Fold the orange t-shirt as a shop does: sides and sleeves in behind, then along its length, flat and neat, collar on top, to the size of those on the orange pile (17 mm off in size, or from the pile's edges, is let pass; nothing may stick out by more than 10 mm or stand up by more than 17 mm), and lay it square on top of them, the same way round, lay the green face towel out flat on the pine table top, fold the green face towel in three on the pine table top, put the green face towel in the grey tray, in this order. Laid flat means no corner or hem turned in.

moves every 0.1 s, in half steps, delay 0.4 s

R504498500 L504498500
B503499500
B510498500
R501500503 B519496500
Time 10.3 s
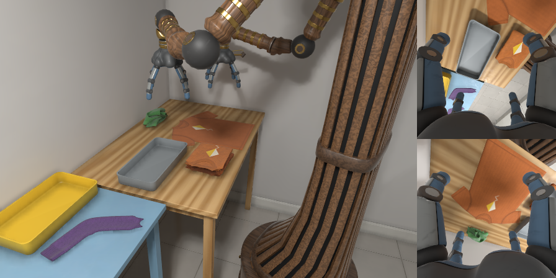C528 R523628663500600500437500423195t500390679i609500679m500609679r391500679e614569611 L459609567500600500564500577196t500610679i610500679m500390679r390500679e497546470

B528493499
L497502507 B535491499
B539491500
B539491500
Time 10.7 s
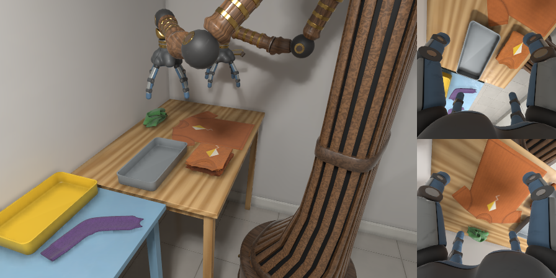C528 R522627664500600500437500423195t500390679i609500679m500609679r391500679e613569613 L458608568500600500564500577196t500610679i610500679m500390679r390500679e496546471

B536492499
B531493499
B524495500
B515496500
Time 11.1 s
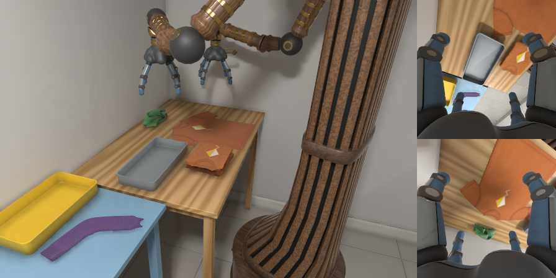C528 R511628679500600500436500423195t500390679i609500679m500609679r391500679e603569625 L447609583500600500564500577196t500610679i610500679m500390679r390500679e487546484

hold
hold
hold
hold
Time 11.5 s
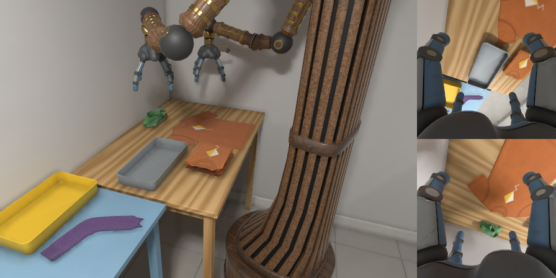C528 R504628689500600500436500423195t500390679i609500679m500609679r391500679e595569636 L440609593500600500564500577196t500610679i610500679m500390679r390500679e478546494

hold
hold
hold
hold
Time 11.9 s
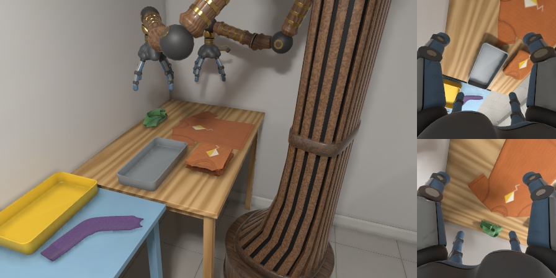C528 R504627689500600500436500423195t500390679i609500679m500609679r391500679e595569637 L440608593500600500564500577196t500610679i610500679m500390679r390500679e478546496

hold
hold
Li502500499r498500499
Li512500495r488500495
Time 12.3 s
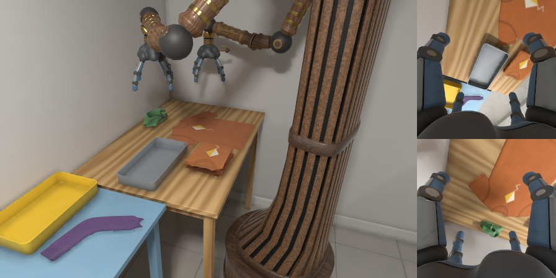C528 R504628690500600500436500423195t500390679i609500679m500609679r391500679e594569638 L439609594500600500564500577196t500610679i610500679m500390679r390500679e477546496

Li521500490r479500490
Li525500486r475500486
Li518500489r482500489
Li514500490r486500490
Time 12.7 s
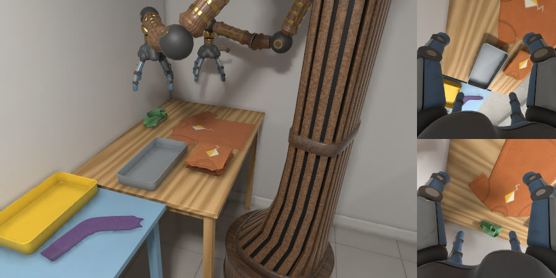C528 R504627689500600500436500423195t500390679i609500679m500609679r391500679e594569638 L440609593500600500564500577196t500610679i611500678m500390679r389500678e477546496

Li510500492r490500492
Li507500494r493500494
hold
Ri503500499r497500499
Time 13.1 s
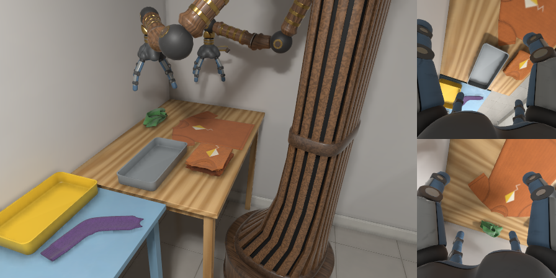C528 R504628689500600500436500423195t500390679i609500679m500609679r391500679e594569638 L439609594500600500564500577196t500610679i637500665m500390679r363500665e477546496

Ri512500495r488500495
Ri521500490r479500490
Ri524500487r476500487
Ri520500487r480500487
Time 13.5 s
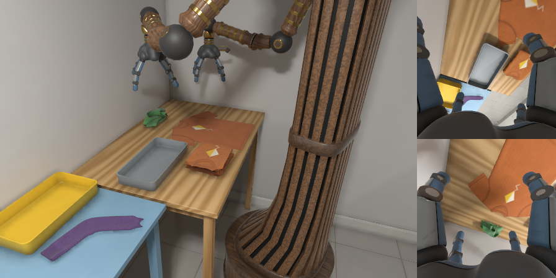C528 R504627689500600500436500423195t500390679i609500679m500609679r391500679e594569638 L440609593500600500564500577196t500610679i645500658m500390679r355500658e477546496

Ri516500489r484500489
Ri511500491r489500491
hold
hold
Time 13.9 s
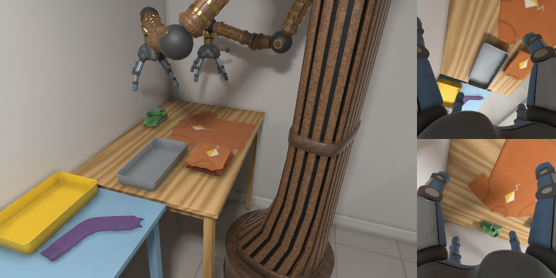C528 R504627689500600500436500423195t500390679i632500668m500609679r368500668e594569638 L439609593500600500564500577196t500610679i645500658m500390679r355500658e477546496

R502502501 L504502502
R502510501e494508504 L504510502e497510507
R504522500e494524504 L503522499e496524505
R504534500e496536505 L503534499e496536505
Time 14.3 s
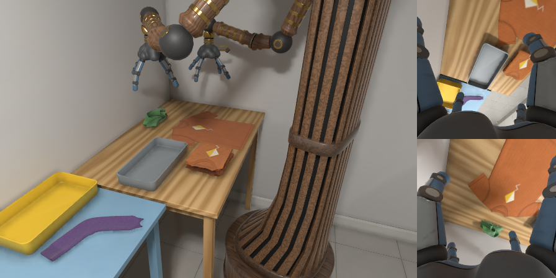C528 R504627689500600500436500423195t500390679i645500658m500609679r355500658e594569638 L440609593500600500564500577196t500610679i645500658m500390679r355500658e477546496

R502544501e496538505 L503542499e497540505
R502550501e496538505 L504548500e499542506
R504548500e496538503 L504546500e499542506
R504542500e496538503 L504540500e497540505
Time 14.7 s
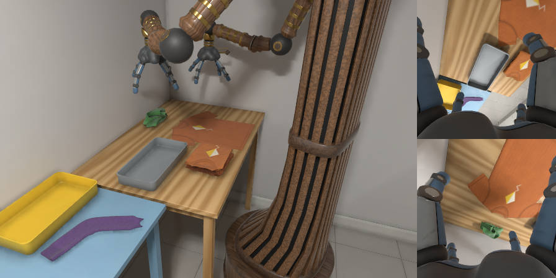C528 R504631689500600500436500423195t500390679i646500657m500609679r354500657e594572638 L439613593500600500564500577196t500610679i645500658m500390679r355500658e477549496

R504538500e494538504 L503538499e497538505
R503534499e494538504 L503534499e496538505
R503538499e494538504 L502538501e497540505
R503538499e496538505 L502538501e497538507
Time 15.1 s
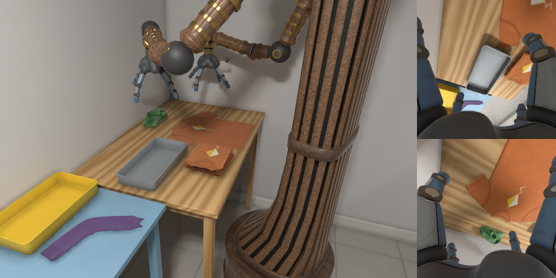C528 R504642689500600500436500423195t500390679i646500657m500609679r354500657e594581638 L440624594500600500564500577196t500610679i645500658m500390679r355500658e478558496

R504536500e496538505 L504536500e496538505
R504538502e494538504 L504536500e496538505
R502540501e494538504 L504538500e497540505
R503540499e494538504 L503538499e497540505
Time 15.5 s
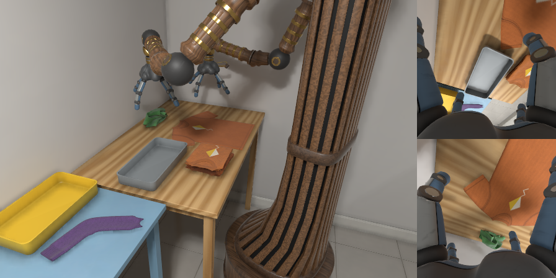C528 R504651689500600500436500423195t500390679i646500657m500609679r354500657e594590638 L439633593500600500564500577196t500610679i645500658m500390679r355500658e478567496

R504538500e496538505 L503538499e497538505
R504534500e496538505 L502534501e496536505
R502526501e494536504 L504526502e491534505
R502516501e494524504 L504514500e494522504
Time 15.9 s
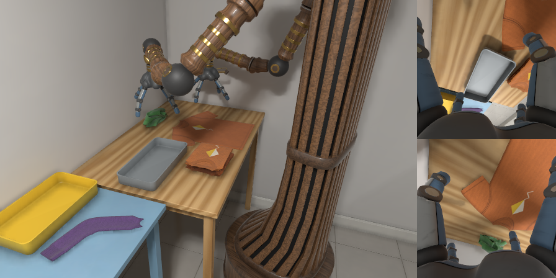C528 R504660689500600500436500423195t500390679i646500657m500609679r354500657e594599638 L440641593500600500564500577196t500610679i645500658m500390679r355500658e478576496

hold
R503498499
hold
hold
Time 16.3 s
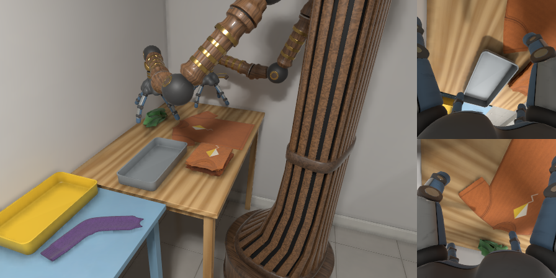C528 R504667689500600500436500423195t500390679i646500657m500609679r354500657e594608638 L440649594500600500564500577196t500610679i645500658m500390679r355500658e477585496

hold
R505498494t500505500m500495500 L504500502500498500500t500495500m500505500
R508498484t500511500m500490500 L506502501t500489500m500511500
R509498478500498500500t500512500m500489500 L511504501500498500500t500488500m500512500
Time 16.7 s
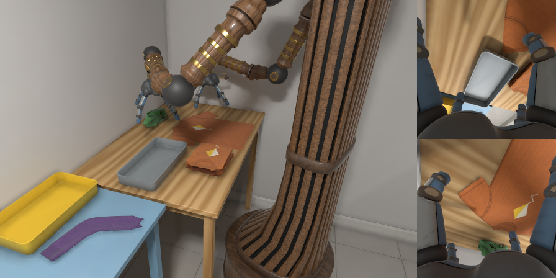C528 R504667689500600500436500423195t500390679i646500657m500609679r354500657e594609638 L440649593500600500564500577196t500610679i645500658m500390679r355500658e477586496

R509496476t500509500m500489500 L511504501500496500500t500491500m500511500
R510496474500498500500t500506500m500489500 L510504503500494500500t500494500m500511500
R513498473t500505500m500489500 L510504503t500495500m500511500
R512498470500498500500t500505500m500489500 L512504503499496502500t500495500m500511500
R511496468500496500500t500507500m500489500 L513506502499494502500t500493500m500511500
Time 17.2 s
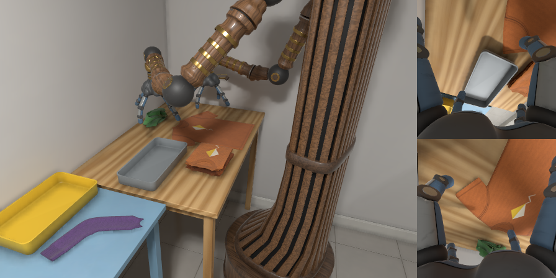C528 R505667686500600500437500423179t500401679i646500657m500600679r354500657e596610636 L440649594501600500563500578179t500599679i645500658m500401679r355500658e478587496

R514496467t500508500m500489500 L513506502500494500500t500492500m500511500
R515496465498498499500t500508500m500489500 L513506502500494500500t500492500m500511500
R516496463499498502500t500508500m500489500 L513506504500494500500t500492500m500511500
R516498461500496500500t500508500m500489500 L513508504500494500500t500492500m500512500
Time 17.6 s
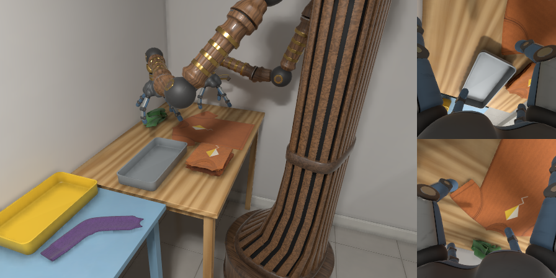C528 R507667681500600500437500422161t500408679i646500657m500588679r354500657e599612633 L442651594501600500560500580160t500592679i645500658m500412679r355500658e479588497

R517498459t500508500m500488500 L514508502500494500500t500492500m500512500
R518496458498496499500t500508500m500488500 L514508502500492500500t500492500m500512500
R518496458t500508500m500488500 L516508503500492500500t500492500m500512500
R518498458500498500500t500510500m500487500 L516508503499492502500t500489500m500512500
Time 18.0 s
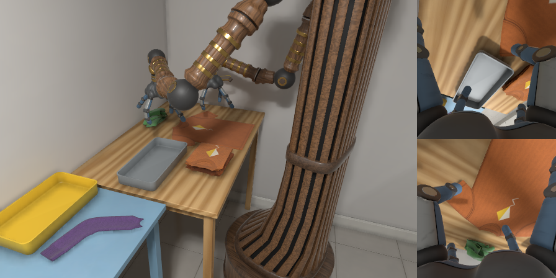C528 R509666673500600500439500421138t500417679i646500657m500575679r354500657e603613629 L444652595500600500556500583138t500583679i645500658m500426679r355500658e481590498

R521498457500496500500t500512500m500487500 L516508503499492502500t500488500m500513500
R521498457t500512500m500487500 L516508503500494500500t500488500m500513500e505504503
R521498457500496500500t500513500m500487500 L516508503500494500500t500487500m500513500e505504503
R522498455500496500500t500513500m500487500 L514510502500492500500t500487500m500513500e509508504
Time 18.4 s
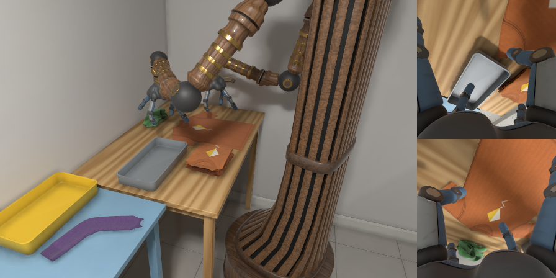C528 R513665663500600500442500419110t500429679i646500657m500559679r354500657e608615624 L447655595501600500551500586110t500571679i645500658m500442679r355500658e484592498

R522498455498496499500t500513499m500492499 L516510503500492500500t500487500m500507500e511510505
R522498455498496499500t500513499m500493499 L516508503500492500500t500487499m500506499e511510505
R522498455t500513500 L518510504500492500500t500487499m500504499e513510506
R522498455499496502500t500511500m500497500 L518510504500490500500t500497499m500506498e513510506
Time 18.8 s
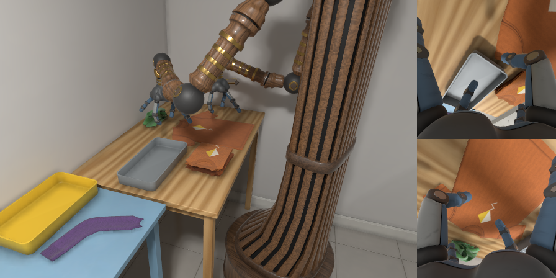C528 R517665653500600501444501417080t500444679i646500657m500543679r354500657e614616620 L450657596500600500546500589079t500556679i645500658m500457679r355500658e486594499

R523500456t500504498i498500502m500489496r502500502 L516508503499492502500t500492496i496500503m500518493r504500504
R524500454500496500500t500501500i500500501m500499500r500500501 L516508503499492502500t500497500i501500500m500501500r499500500
R523498456t500504499i499500501m500495498r501500501 L516510503500492500500t500498501m500496502
R523498456498496499500t500512496i494500505m500488494r506500505 L516510503500492500500t500500503
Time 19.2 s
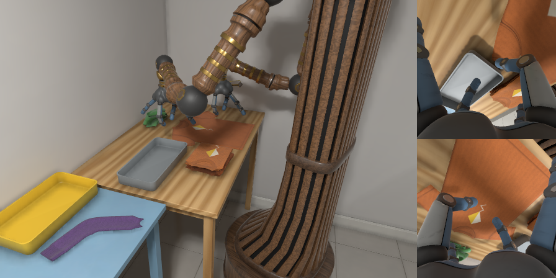C528 R521664644500600500446500416056t500459679i646500657m500534679r354500657e619617615 L452659597501600500541500591056t500541679i645500658m500465679r355500658e489596500

R523498458498496499500t500501501i500500499m500503502r500500499 L516510503500492500500t500499500i499500500m500501500
R524500458500496500500i505500496m500507503r495500496 L516510503500492500500t500490495i495500504m500515493r502500502
R524500458500496500500 L516508503500492500500t500499500i501500500m500499501r498500498
R524500458500496500500i503500497r494500495 L516508503499492502500r498500498
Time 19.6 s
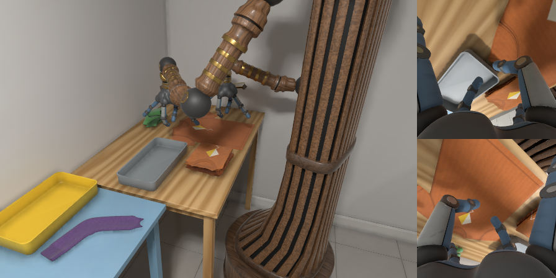C528 R526664633500600500448500415042t500467678i646500658m500529677r354500658e626617611 L456662598501600500534500594043t500534678i646500657m500472677r354500658e492599501

R524500460i504500496r496500496 L516508503499492502500t500504503
R523500462500498500500i504500496r498500498 L516508503500492500500m500496501
R522500464498496499500i505500496 L514508502500494500500r497500497
R522500464498496499500i505500496 L513508502500494500500
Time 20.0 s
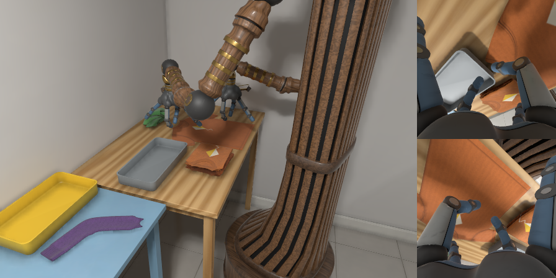C528 R531664623500600500451500413043t500468679i643500661m500530678r357500661e632617608 L459664598501600500528500596032t500528676i644500659m500477675r356500660e496601501

R522504464 L514508502502492501500e508504502
R521506466500498500500 L515508505502492501500
R521510470500496500500 L514506502500494500500
R521512470 L513506502500494500500
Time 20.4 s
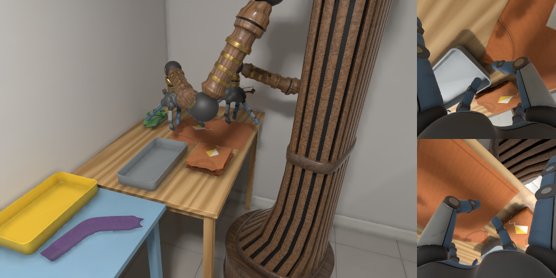C528 R535664615500600500453500412044t500468679i643500661m500532679r354500658e637616606 L462667599500600500522500598044t500532679i646500657m500468679r356500660e499603502

R520512472500498500500 L512506503499494502500
R519512474499498502500 L510506503499494502500
R518512476499498502500 L511506501500496500500
R518512477500498500500 L513504502500496500500
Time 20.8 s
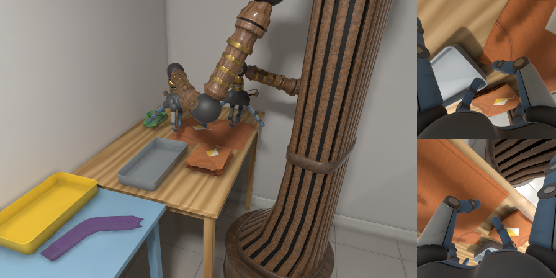C528 R540666607500600500455500411044t500468679i645500659m500532679r354500658e642616604 L464669600500600500517500599045t500532679i646500657m500468679r356500660e501604503

R517512479500498500500 L513504502500496500500
R516510481500498500500 L510504503500496500500
R514508485 L506504501
R511506486 L506502501500498500500
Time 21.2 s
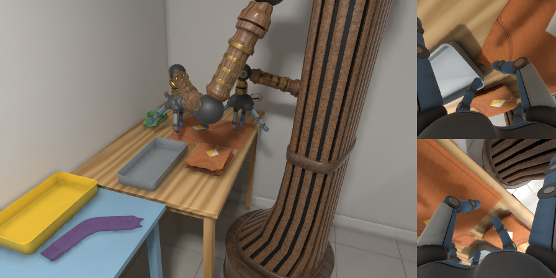C528 R543669601500600500456500410044t500468679i645500659m500532679r354500658e647615602 L466670600500600500512500599045t500532679i646500657m500468679r356500660e504605503

R508504493
hold
hold
R503498499
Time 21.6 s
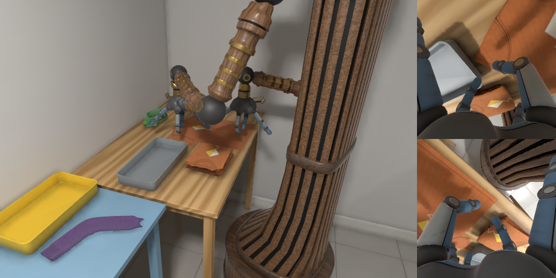C528 R546671597500600500457500410044t500468679i645500659m500532679r354500658e650614601 L468672601500600500510500600045t500532679i646500657m500468679r356500660e506606504

hold
hold
L504498500
R504498500 L506496501
hold
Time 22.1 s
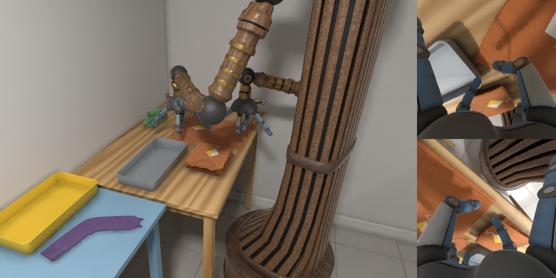C528 R547672596500600500457500410044t500468679i645500659m500532679r354500658e650614601 L468672601500600500509500600045t500532679i646500657m500468679r356500660e506606504

hold
R502500501
hold
R502502501t500502499i501500499m500499499 L502502501500498500500t500498499m500502499r498500498
R502506501500502500500t500506497i499500500m500492497r503500503 L503506504t500494498i497500503m500508497r500500499
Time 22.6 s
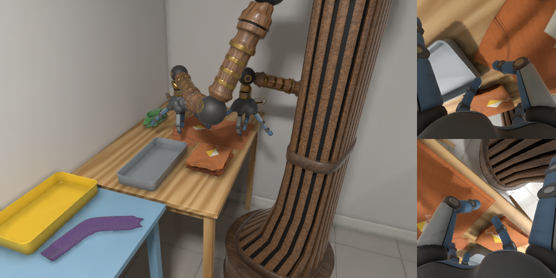C528 R547672596500600500457500410044t500468679i645500659m500532679r354500658e651614601 L469671601500600500509500600045t500532679i646500657m500468679r356500660e506606504

R501510503500504500500t500502499i501500499m500499499r500500499 L505508509499496502500t500498499i500500501m500503499r498500498
R500512504500506500500t500505498i500500499m500493497r503500503 L506510512499494502500t500494498i496500504m500508497r499500499
R500516504500508500500t500509496i498500501m500487494r505500504 L505512513500494500500t500501501i501500499m500497502r495500495
R501518503499508502500t500512495i494500504m500483492r507500506 L503516512500494500500t500499500i500500499m500502500r496500496
R500518500499508502500i494500504m500488494r508500506 L504518511500494500500t500503502i503500497m500496503r495500496
R500520500500510500500t500490505i513500489m500513507r491500492 L505518509502494501500i504500496m500497501
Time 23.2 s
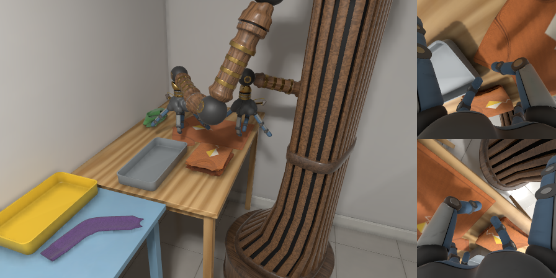C528 R547673596500600500456500410036t500472677i641500662m500528677r355500658e650614601 L469673602500600500507500600036t500528678i645500658m500473677r359500662e507607505

R502522501500508500500r490500491 L504518506501494503500i505500496e523510513
R502522501t500490505i515500488 L504520502i505500496r496500496e528512516
R502522501i505500496 L502522501i503500497e526510515
R502522501 L502522501r497500497e523510513
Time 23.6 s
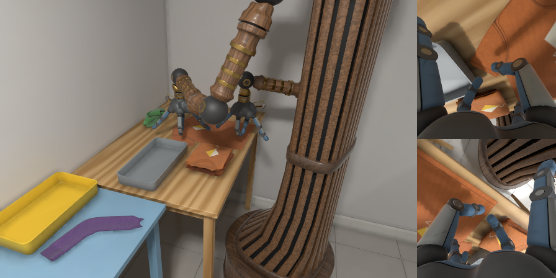C528 R547677597500600500451500413011t500483673i631500670m500513670r364500666e651614600 L469677604501600499502501600035t500528678i642500661m500473678r359500662e508608508

R502520501 L503522499500500500500r495500496e523510513
R503520499 L501520498i503500497e521508512
R503518499i502500498 L503518499r498500498e515506510
R503516499 L504518500
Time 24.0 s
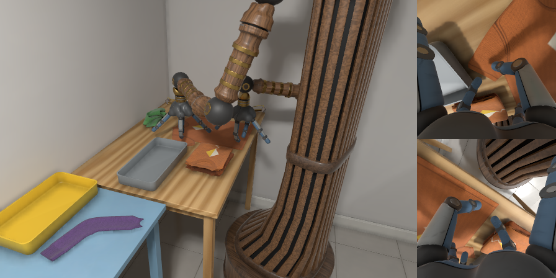C528 R546682597500600500447500415039t500470679i647500657m500529679r355500658e650614600 L469682605500600500499500600040t500529679i645500658m500470679r357500660e513610511

R503514499 L503516499
R502512501 L502512501
R502508501 L502508501
hold
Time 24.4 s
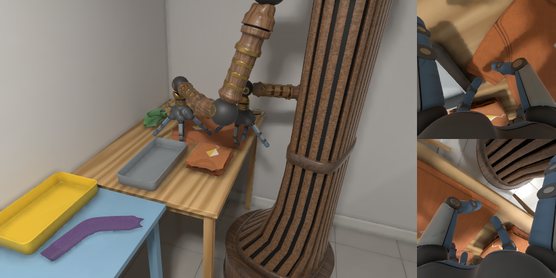C528 R546687597500600500448500415040t500470679i644500659m500530679r354500658e650614600 L469686605500600500500500600040t500529679i643500660m500470679r354500657e518612514

L503498499
hold
hold
R503500499 L503500499
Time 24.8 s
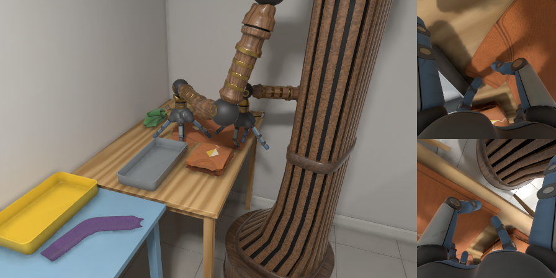C528 R546690597500600500448500415040t500470679i644500659m500530679r354500657e650614600 L469690605500600500499500600040t500529679i643500660m500470679r354500657e519612514

R503502499 L503502499
R503504499 L502504501
R502506501 L502504501
R502506501 L503504499
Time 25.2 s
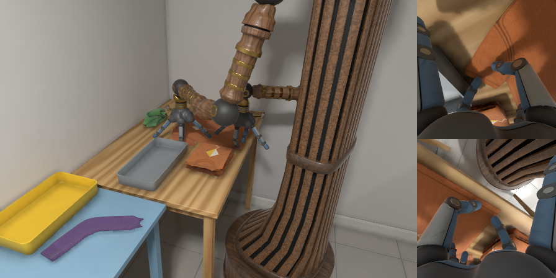C528 R547690597500600500448500415040t500470679i644500659m500530679r354500657e650614600 L469690605500600500499500600040t500529679i643500660m500470679r354500657e519612514

R500506500 L503502499
R501506498 L503502499
R503506499 L503504499
L503504499
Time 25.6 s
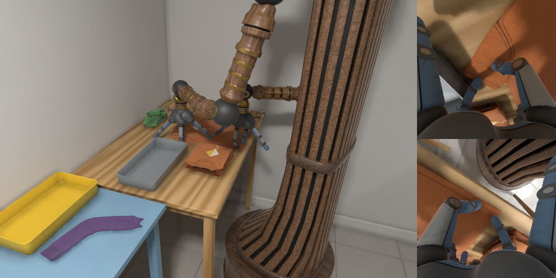C528 R547691597500600500448500415040t500470679i644500659m500530679r354500657e650614600 L469691605500600500500500600040t500529679i643500660m500470679r354500657e519612514

Rt500499500 L503504499
hold
Lt500501500
Rt500499501 Lm500499501
